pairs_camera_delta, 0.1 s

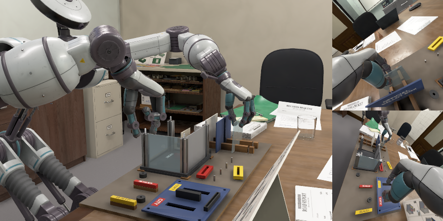R -55 49 996, 0 98 21, 81 -13 57, 17, tips 22 32 153, 23 84 155, 9 54 92. L 281 43 1455, 1 98 21, -90 -8 44, 9, tips 21 -43 153, 34 -72 155, 9 -73 155. Base. Camera 1223, -1 -98 -21

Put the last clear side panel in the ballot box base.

R: grip=+1 thumb thumb_x=+0 thumb_y=+0 thumb_z=+0 index index_x=+0 index_y=+0 index_z=+0 middle middle_x=+0 middle_y=+0 middle_z=+0 | L: position x=+0 y=+0 z=+0 grip=-9 thumb thumb_x=+0 thumb_y=-5 thumb_z=+0 index index_x=+0 index_y=+6 index_z=+0 middle middle_x=+0 middle_y=+5 middle_z=+0 | base forward=+0 left=+0 turn_left=+0.0
